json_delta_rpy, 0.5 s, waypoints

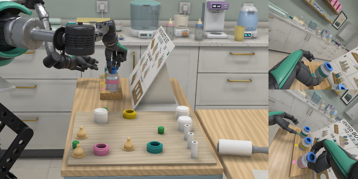R 475 -190 127, 0 5 -100, 86 50 2, 34, tips 15 23 124, 24 72 126, 7 72 126, -10 41 63, -21 40 57. L 504 -5 89, 80 -48 -36, -51 -86 -1, 66, tips 15 -6 124, 24 -87 126, 6 -87 125, -10 -40 66, -22 -39 60. Base. Camera -542 -1703 642, 57 76 -32, 80 -59 2

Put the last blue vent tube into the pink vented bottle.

{"right": {"position": {"x": -0.1, "y": 0.1, "z": -10.9}, "grip": 0.20, "thumb": {"thumb_x": 0.2, "thumb_y": 2.7, "thumb_z": -0.9}, "index": {"index_x": -0.4, "index_y": -3.3, "index_z": -1.2}, "middle": {"middle_x": 0.0, "middle_y": -3.2, "middle_z": -1.1}, "ring": {"ring_x": 0.3, "ring_y": 0.9, "ring_z": -2.8}, "little": {"little_x": -0.2, "little_y": 1.0, "little_z": -3.1}}, "left": {"position": {"x": 0.1, "y": 0.2, "z": 0.0}, "thumb": {"thumb_x": 0.1, "thumb_y": 0.3, "thumb_z": 0.0}, "index": {"index_x": 0.0, "index_y": -0.2, "index_z": 0.0}, "middle": {"middle_x": 0.0, "middle_y": -0.2, "middle_z": 0.0}, "ring": {"ring_x": 0.0, "ring_y": -0.1, "ring_z": -0.5}, "little": {"little_x": 0.3, "little_y": 0.0, "little_z": -0.4}}, "base": {"forward": -0.1, "left": 0.0, "turn_left": 0.0}}
